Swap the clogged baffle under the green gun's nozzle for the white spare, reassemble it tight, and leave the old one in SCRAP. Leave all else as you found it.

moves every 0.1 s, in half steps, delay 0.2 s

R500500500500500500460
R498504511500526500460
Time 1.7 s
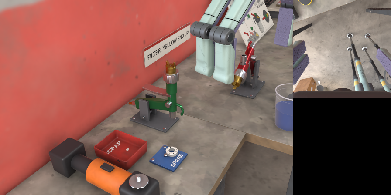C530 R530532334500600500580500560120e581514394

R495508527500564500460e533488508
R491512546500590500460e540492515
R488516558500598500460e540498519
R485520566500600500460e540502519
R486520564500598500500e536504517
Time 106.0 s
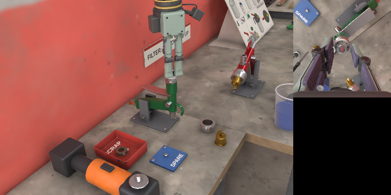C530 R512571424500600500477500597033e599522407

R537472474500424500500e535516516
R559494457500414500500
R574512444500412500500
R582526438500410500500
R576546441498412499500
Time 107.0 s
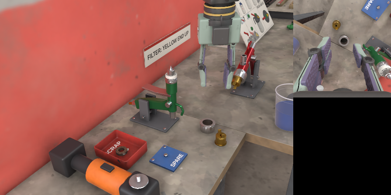C530 R538579403499600501400499493042e627540417

R504588498499424497500
R501570498500440500500
R500548500500466500500
R502532501500488500500
R501516498500498500500
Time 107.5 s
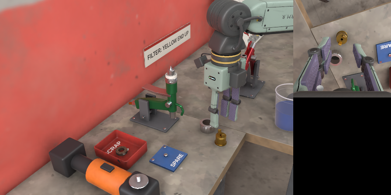C530 R541602401500600500426500433042e629551419

hold
hold
hold
hold
R499522502
R499542502
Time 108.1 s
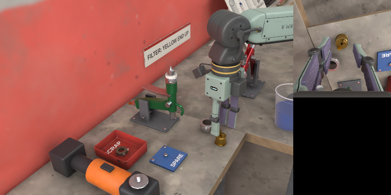C530 R541605401500600500427500431042e629552419

R500546500
R500534500
R500520500
R500508500
hold
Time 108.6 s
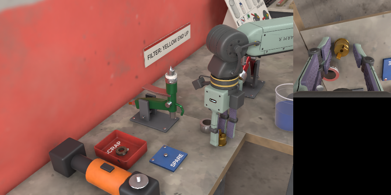C530 R541614402500600500427500431042e629556420

R500500500500500500478
hold
hold
hold
hold
hold
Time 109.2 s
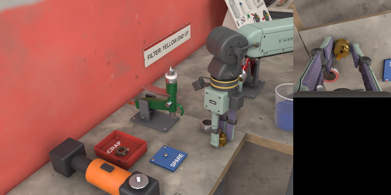C530 R541614402500600500427500431027e629556420

hold
R500500500500500500492
hold
hold
R500500500500500500504
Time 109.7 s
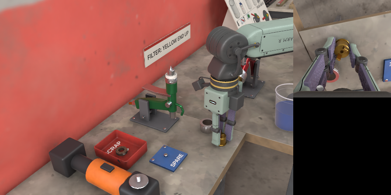C530 R541614402500600500427500431025e629556420

hold
hold
R500480500
R500456500500498500500
R502428501500490500500
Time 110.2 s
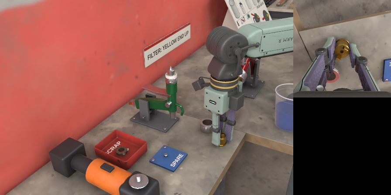C530 R541614402500600500427500431025e629556420

R500410500500480500500
R500398500500474500500e493462493
R497390501498472499500e491442488
R490390508498472499500e484424481
R478390517501470498500
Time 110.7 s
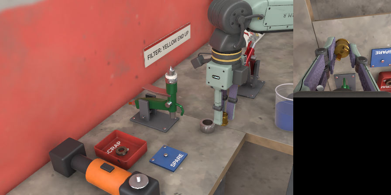C530 R541592402499600500438500421025e628545418

R459400529500470500500
R443416543500470500500
R429438555500472500500
R419456560502472501500
R418476562502470501500
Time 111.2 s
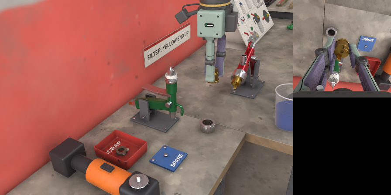C530 R531566409500600499462499408025e614533414

R424492559503470502500
R442512545503472502500
R461528530504472500500
R481534516503476499500
R493532507500484500500
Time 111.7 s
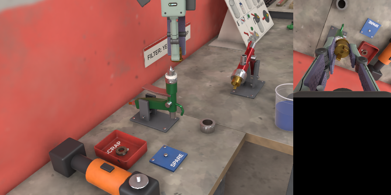C530 R513563422500600499487499401025e596534412

R499520502499492502500
hold
R500500500
hold
hold
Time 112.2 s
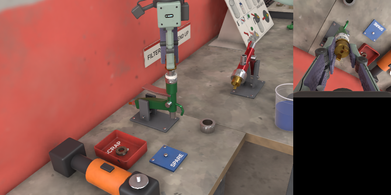C530 R511568424500600500497500400025e596536413

hold
R500502500
R501504498
R501506498
R500506500
R500508500
R500510500
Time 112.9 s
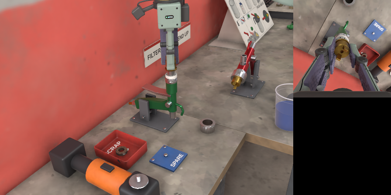C530 R511569424500600500497500400025e597537413

R500512500
R500512500
R500510500
R500506500
R500504500
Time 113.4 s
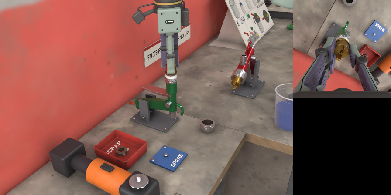C530 R511572424500600500497500400025e597538414

hold
hold
R500502500501500498517
hold
hold
hold
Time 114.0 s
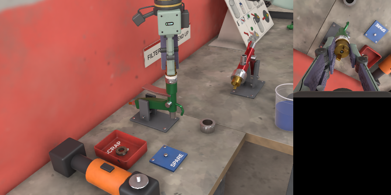C530 R511572424500600500497500400030e597538414

hold
hold
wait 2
R500482500
R500460500500494500500
R504444498499472502500
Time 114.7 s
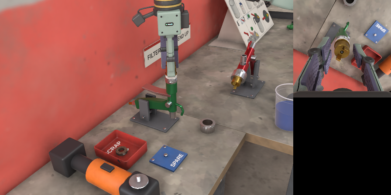C530 R511572424500600500497500400042e597537413

R512444496500446500500
R536462491500422500500
R562486484500408500514e564490511
R582516480500404500500e590500517
R587538476500404500500e601504515
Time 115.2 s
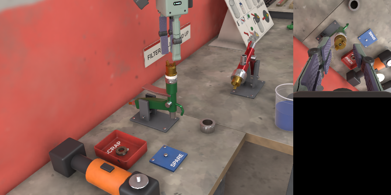C530 R519561422500600500548500413042e602533413

R576566479498402499500e591524516
R556588485499402497500e570530512
R529604492499402497500e542550516
R512612496498400499500e528542512
R503610499498402499500e516546512
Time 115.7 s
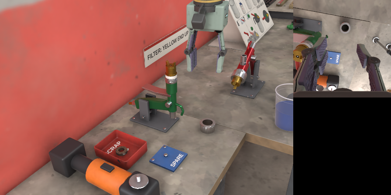C530 R535576417500600501596500473056e623540417

R502602501500404500500e509552512
R500590500500414500500
R500572500500432500500
R500550500500460500500
R500534500
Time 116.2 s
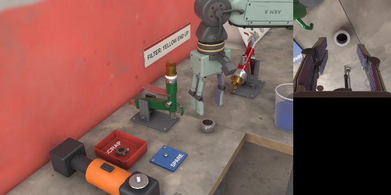C530 R535602417500600500585500553056e625552420

R500516500
hold
hold
hold
R500516500
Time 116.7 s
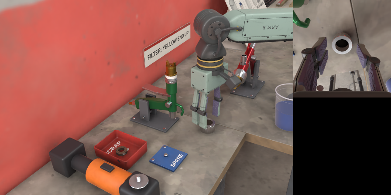C530 R535608417500600500578500562056e625555420

R500532500
R500536500
R500526500
R500514500
hold
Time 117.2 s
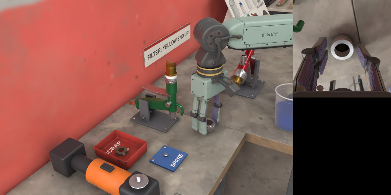C530 R535614417500600500578500562056e626558421

hold
R500500500500500500479
hold
hold
hold
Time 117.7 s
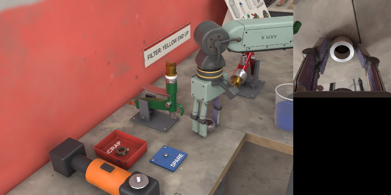C530 R535615417500600500578500562044e626558421

hold
hold
R500500500500500500492
hold
hold
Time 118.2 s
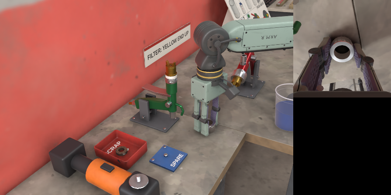C530 R535615417500600500578500562040e626558421

hold
R500480500
R500456500500498500500
R500430500500490500500
R500412500500482500500
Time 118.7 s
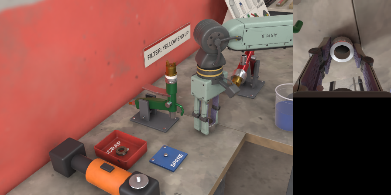C530 R535609417500600500577500563040e626556420

R500396500500476500500
R500388500500474500500e492434486
R500386500500474500500e491420480
R496386502501474498500e485428479
R482392506500474500500e465446484
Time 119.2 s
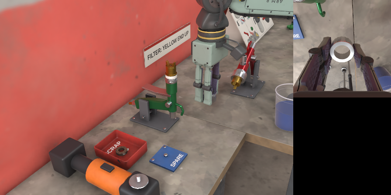C530 R535584417500600500564500577040e624541417

R463400510500474500500
R438422516500474500500
R418444523500474500500
R415474523501474498500
R424494521503474499500
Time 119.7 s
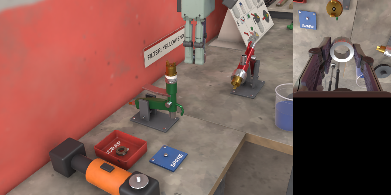C530 R524561420500600499544501590040e608531413

R448522515503474502500
R473542509503476502500
R490548505502480501500
R496536502500484500500
R500518500
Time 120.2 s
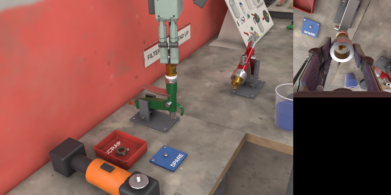C530 R512567424500600500521500598040e597534412

hold
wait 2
R500502500
R499504502
R499506502
R500506500
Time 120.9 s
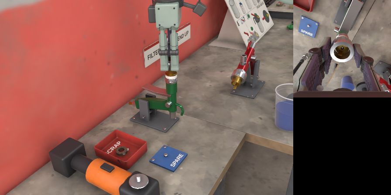C530 R512569424500600500519500598040e597536413

R500508500
R500510500
R500510500
R502510501
R502512501
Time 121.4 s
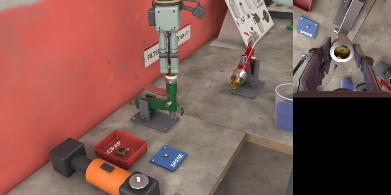C530 R512571424500600500519500598040e597537413

R500512500
R500512500
R500512500
R500512500
R500510500
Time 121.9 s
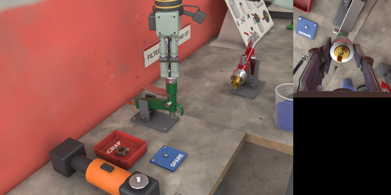C530 R512574424500600500519500598040e598538414

R500508500
R500508500
hold
hold
hold
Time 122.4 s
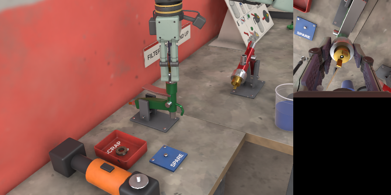C530 R512576424500600500519500598040e598539414

R500504500
hold
R500500500
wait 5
R500500500500546500500
R500500500500592500500
R500500500500614500500
R500498500500616500500
R500498500500618500500
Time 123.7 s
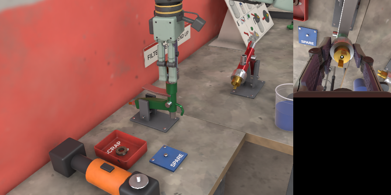C530 R512576424500600500557500582040e599537414

R500500500500614500500
R500500500500614500500
R500500500500616500500
R499500502500614500500
R499500502500618500500
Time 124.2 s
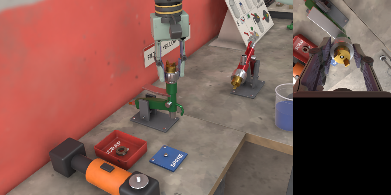C530 R512576424500600500600500492040e599533412

R499500502500616500500
R499500502500616500500e502494497
R499500502500614500500
R499500502500618500500e501494498
R499500502500614500500e499502502
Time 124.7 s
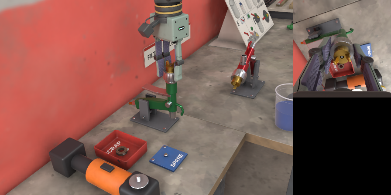C530 R512576424500600500542500409040e600529411

R501500503500614500500
R501500503500616500500e500502500
R501500503500614500500e501506503
R502500501500614500500
R502500501500614500500e499502502
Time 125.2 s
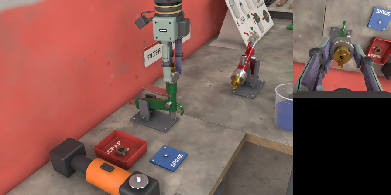C530 R512576424500600500442500418040e600529411

R502500501500616500500
R502500501500616500500e500500500
R502500501500616500500e501506503
R502500501500618500500
R502500501500618500500e499502502
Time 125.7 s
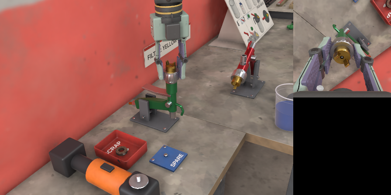C530 R512576424500600500400500507040e600529411

R500500500500614500500e501506503
R500500500500616500500
R500500500500608500500
R500500500500570500500
hold
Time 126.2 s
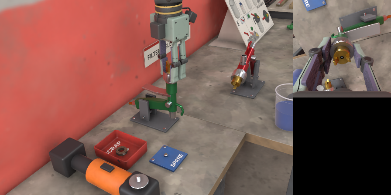C530 R512576424500600500457500590040e600528410

hold
hold
R500500500500500500510
R500498500500490500508
R500498500500452500500
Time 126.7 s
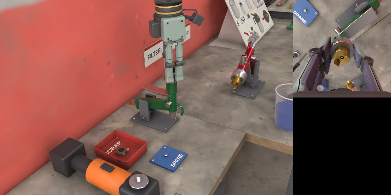C530 R512576424500600500476500597043e600527410

R500500500500412500500
R497500501500392500500
R499500502500388500500
R498500499500388500500
R501502498500384500500
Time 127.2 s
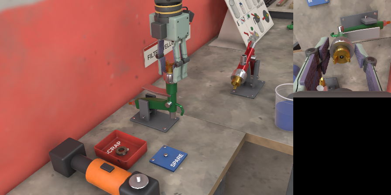C530 R512576424500600500418500557048e600531412

R501500498500384500500
R500500500500384500500
R500500500500382500500
R498500499500384500500
R500500500500384500500e496524507
